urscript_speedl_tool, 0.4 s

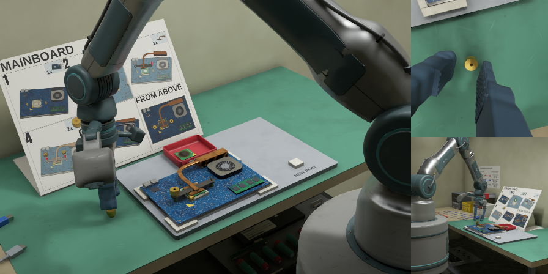R -227 669 941, 1 99 -13, 7 -13 -99, 30. Camera 710, -3 49 87, 100 5 0

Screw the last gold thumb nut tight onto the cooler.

speedl(in_tool([0.001, -0.002, 0.030, 0.02, 0.01, -0.02]), a=5)
rq_move(177)
